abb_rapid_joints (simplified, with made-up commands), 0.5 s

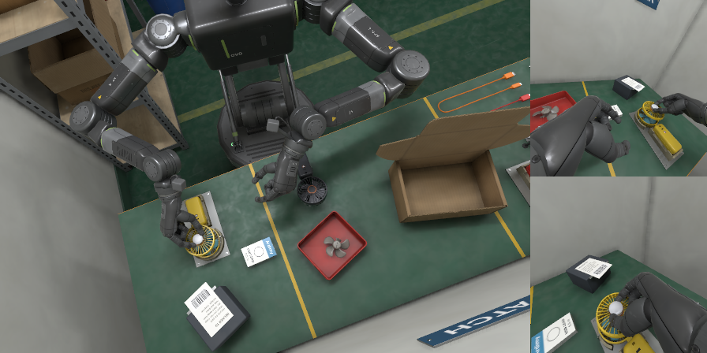R joints 82 57 -65 109 -141 69 -67, 640 -252 95, 47 46 -75, 70 -71 0, 11, tips 14 29 124, 15 65 125, 6 45 63, -11 43 56, -22 42 50. L joints 96 33 -78 109 54 -49 102, 556 -58 142, -1 -76 -65, -100 1 0, 21, tips 15 -22 124, 16 -72 126, 6 -44 74, -10 -40 66, -21 -39 59. Torso joints 152. Base. Camera 832 8 998, -34 -4 -94, 19 98 -11
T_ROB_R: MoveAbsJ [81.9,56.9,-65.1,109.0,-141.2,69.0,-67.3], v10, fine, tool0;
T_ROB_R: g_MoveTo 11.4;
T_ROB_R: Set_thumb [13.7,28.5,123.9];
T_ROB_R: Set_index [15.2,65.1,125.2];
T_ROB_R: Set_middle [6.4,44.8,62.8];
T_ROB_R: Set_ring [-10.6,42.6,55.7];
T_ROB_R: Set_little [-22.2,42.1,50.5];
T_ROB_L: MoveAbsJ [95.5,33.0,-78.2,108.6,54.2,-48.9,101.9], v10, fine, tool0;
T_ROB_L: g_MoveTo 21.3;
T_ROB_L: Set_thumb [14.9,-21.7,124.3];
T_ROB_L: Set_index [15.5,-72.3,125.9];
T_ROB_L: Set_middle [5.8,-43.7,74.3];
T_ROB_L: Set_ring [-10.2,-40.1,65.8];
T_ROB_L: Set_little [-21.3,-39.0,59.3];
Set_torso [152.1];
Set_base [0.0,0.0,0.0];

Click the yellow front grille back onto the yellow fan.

T_ROB_R: MoveAbsJ [82.0,56.3,-65.1,109.1,-141.6,69.5,-66.9], v10, fine, tool0;
T_ROB_R: g_MoveTo 0.0;
T_ROB_R: Set_thumb [16.7,44.5,119.9];
T_ROB_R: Set_index [17.5,50.1,120.4];
T_ROB_R: Set_ring [-10.8,42.8,55.6];
T_ROB_R: Set_little [-21.6,41.7,50.7];
T_ROB_L: MoveAbsJ [95.5,33.6,-78.1,109.0,54.8,-48.7,101.3], v10, fine, tool0;
T_ROB_L: g_MoveTo 21.6;
T_ROB_L: Set_thumb [15.0,-21.4,124.4];
T_ROB_L: Set_index [15.4,-72.3,125.8];
T_ROB_L: Set_middle [5.7,-43.8,74.3];
T_ROB_L: Set_ring [-10.3,-40.0,65.9];
T_ROB_L: Set_little [-20.9,-39.1,59.3];
